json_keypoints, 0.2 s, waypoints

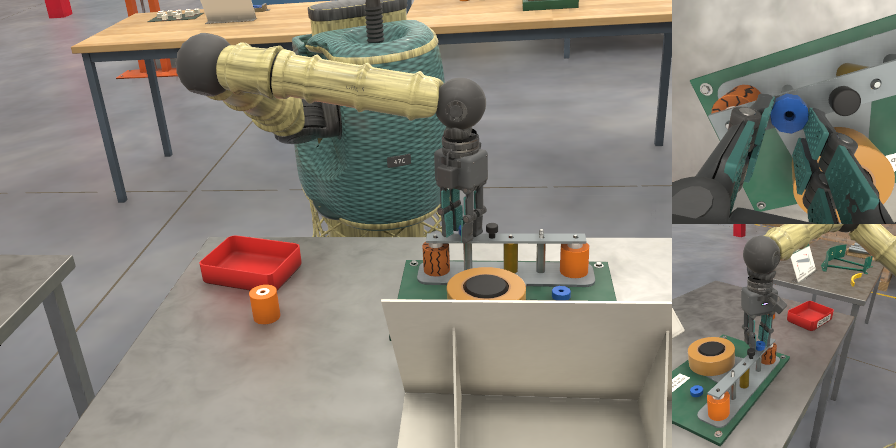R 733 -29 106, 1 -1 -100, 83 56 0, 30. Camera 1928 -448 754, -89 14 -44, 20 97 -10
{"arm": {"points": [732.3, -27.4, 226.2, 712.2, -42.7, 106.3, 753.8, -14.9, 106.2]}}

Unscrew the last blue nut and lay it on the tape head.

{"arm": {"points": [737.1, -21.2, 224.9, 727.4, -39.9, 105.1, 747.0, -4.5, 104.8]}}
